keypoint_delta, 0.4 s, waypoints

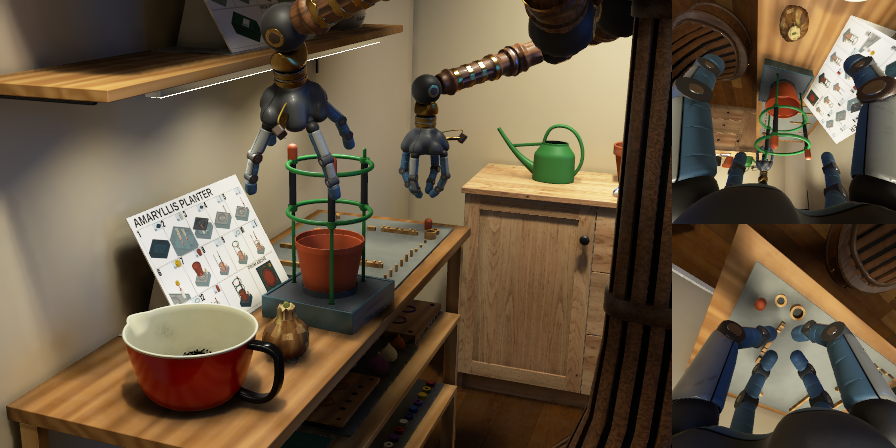R 248 634 2437, 0 100 -1, -54 0 -84, 35, tips 0 -27 179, 28 0 179, 0 28 179, -27 0 178. L -65 378 1649, 8 92 39, -82 28 -50, 195, tips 0 110 179, 110 0 179, 0 -110 179, -110 0 179. Base. Camera 775, 0 29 96, 100 0 0

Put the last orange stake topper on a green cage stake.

R522566554493499499507500502t500500500i501500500m500500500r499500500 L500500500500500500500500500t500499501i500500500m500500500r500500500 B500500500
